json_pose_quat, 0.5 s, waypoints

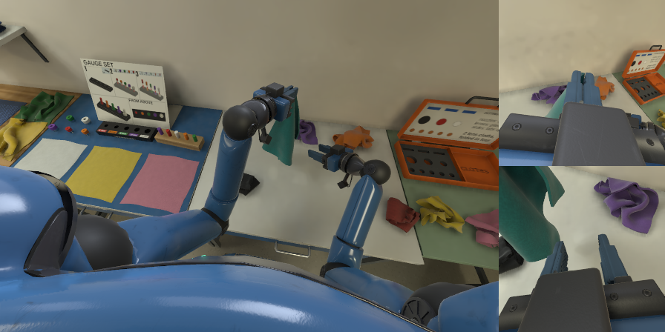R 570 -170 970, 64 58 -51, 66 -75 -4, 45. L 573 -27 1212, 84 -49 -21, -49 -87 8, 5. Base. Head 10 58. Camera 98 12 1554, 52 9 -85, 17 -98 0
{"right": {"position": [0.570, -0.170, 0.970], "rotation": [0.189, -0.815, -0.298, -0.459], "gripper": 0.045}, "left": {"position": [0.573, -0.027, 1.212], "rotation": [0.191, 0.758, -0.171, 0.600], "gripper": 0.005}, "base": [0.000, 0.000, 0.000], "head": [0.174, 1.013]}

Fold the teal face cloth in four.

{"right": {"position": [0.579, -0.166, 0.975], "rotation": [0.207, -0.786, -0.346, -0.470]}, "left": {"position": [0.573, -0.027, 1.211], "rotation": [0.191, 0.757, -0.171, 0.600], "gripper": 0.007}, "head": [0.176, 1.013]}
